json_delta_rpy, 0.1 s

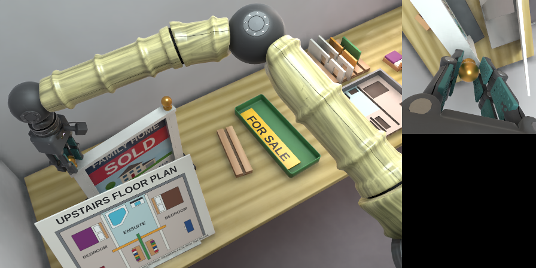R 893 -133 331, 0 0 -100, -29 96 0, 29. Base. Camera 310 143 1144, 31 -49 -81, -89 -46 -6

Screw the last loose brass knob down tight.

{"arm": {"rotation": {"roll": 0.0, "pitch": 0.0, "yaw": -11.2}, "grip": 0.01}}
